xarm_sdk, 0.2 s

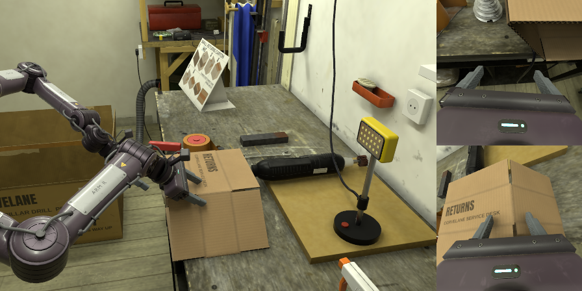R 675 1 134, 71 18 -68, -2 -96 -28, 70. L 535 232 52, 71 -11 -69, -15 -99 0, 110. Base. Camera 530 -868 765, 20 85 -48, 98 -22 1
right.set_servo_cartesian([675.5, 1.2, 134.0, -157.8, -43.0, -16.5])
right.set_gripper_position(538)
left.set_servo_cartesian([535.0, 232.5, 52.4, -180.0, -46.1, -8.7])
left.set_gripper_position(848)
base.move(0.0, 0.0, 0.0)

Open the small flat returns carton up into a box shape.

right.set_servo_cartesian([675.4, 5.3, 124.0, -157.9, -43.0, -16.4])
left.set_servo_cartesian([530.4, 216.6, 63.6, -179.0, -52.3, -8.1])
left.set_gripper_position(539)
base.move(0.0, 0.0, -0.1)
